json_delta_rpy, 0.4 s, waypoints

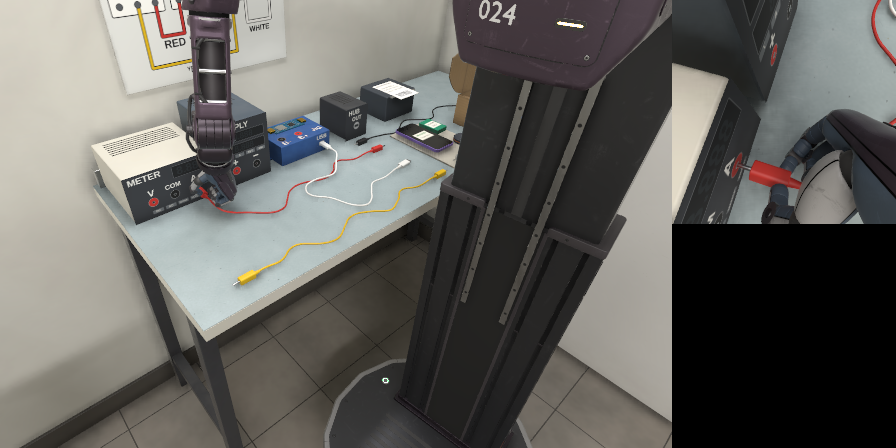R 150 -550 808, 44 -56 -70, -74 22 -64, 3, tips 14 27 90, 15 48 92, 6 38 53, -9 36 47, -18 35 43. Base. Camera 528 128 1322, -60 -50 -62, -65 76 2

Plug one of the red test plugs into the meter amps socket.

{"arm": {"position": {"x": -0.7, "y": -7.0, "z": 0.6}, "rotation": {"roll": -0.1, "pitch": 0.0, "yaw": 0.0}, "grip": 0.00, "thumb": {"thumb_x": 1.7, "thumb_y": 9.0, "thumb_z": -3.1}, "index": {"index_x": 2.0, "index_y": -9.0, "index_z": -4.1}, "middle": {"middle_x": 0.0, "middle_y": -0.2, "middle_z": 0.4}, "ring": {"ring_x": 0.0, "ring_y": -1.0, "ring_z": 1.0}, "little": {"little_x": 0.7, "little_y": -0.9, "little_z": 0.8}}, "base": {"forward": 0.0, "left": 0.1, "turn_left": 0.0}}
